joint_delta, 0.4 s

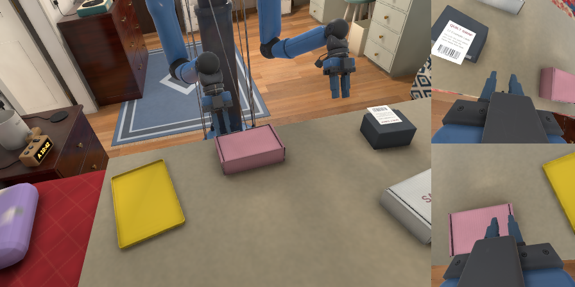R joints -22 4 116 -10 -86 15, 543 -72 155, 59 4 -81, 7 -100 0, 23. L joints 34 -6 126 27 -89 -16, 467 355 158, 64 -11 -76, 11 -97 23, 30. Torso joints 617. Base. Camera 1227 -103 716, -75 0 -66, 12 98 -14

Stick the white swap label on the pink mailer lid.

R501500500502501498500 L625513426623543602500
